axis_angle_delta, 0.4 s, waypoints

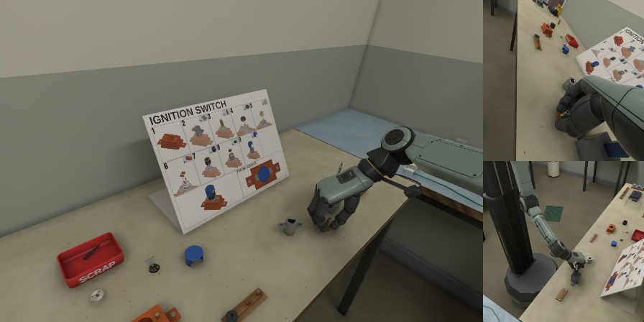R 535 -72 19, 0 0 -100, 62 78 0, 13, tips 19 40 149, 30 72 150, 8 72 150, -13 49 80. Base. Camera 320 458 508, 63 -58 -52, -65 -76 7

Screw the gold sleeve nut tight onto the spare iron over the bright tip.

position: 0.0 0.0 0.2; rotation: 0.80 -0.59 -0.13 0.2; gripper: 0.0; thumb: 0.1 1.2 -0.3; index: -0.1 -0.4 -0.1; middle: 0.0 -0.4 -0.2; ring: 0.0 0.0 -0.6
